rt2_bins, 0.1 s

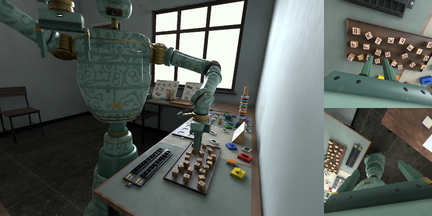R 385 -147 469, 0 0 -100, 0 -100 0, 110. L 418 334 116, -1 0 -100, -70 71 1, 29. Base. Camera 965 6 437, -93 27 -24, 27 96 4

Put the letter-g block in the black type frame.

0 128 128 128 128 128 128 0 128 129 125 128 129 122 188 128 128 128
